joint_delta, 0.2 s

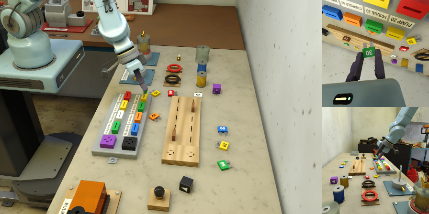R joints 11 33 -13 122 -36 -7 -3, 541 -198 100, 46 -22 -86, -31 87 -39, 27. Torso joints 507. Camera 709 -975 620, -11 79 -61, 99 14 0

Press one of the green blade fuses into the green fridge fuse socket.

R569499551521527423545473
